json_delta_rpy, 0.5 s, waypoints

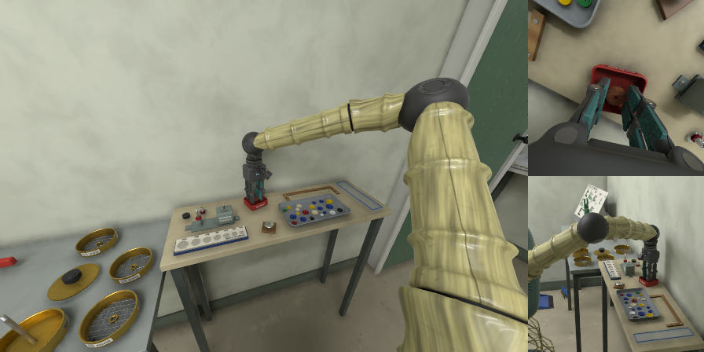R 734 -249 42, 1 0 -100, -16 99 0, 31. Camera 135 -36 464, 82 -35 -46, -39 -92 0

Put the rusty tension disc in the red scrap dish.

{"arm": {"position": {"x": 0.1, "y": -0.6, "z": -10.9}, "rotation": {"roll": -0.2, "pitch": 0.5, "yaw": 0.0}, "grip": 0.23}}
